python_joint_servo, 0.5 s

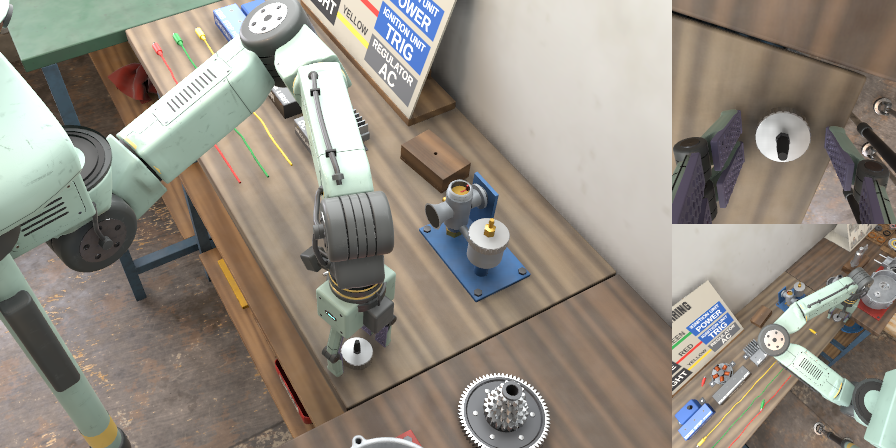R joints -4 109 77 121 -113 -91 -35, 416 -339 874, 0 0 -100, -100 -8 0, 63. Torso joints 559. Base. Camera 93 -710 1710, 40 50 -77, 77 -64 -2
arm.servo_j([-0.070, 1.895, 1.341, 2.119, -1.965, -1.587, -0.603])
arm.gripper.move(0.063)
torso.move(0.559)
base.move(0.000, 0.000, 0.000)

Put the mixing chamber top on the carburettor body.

arm.gripper.move(0.023)
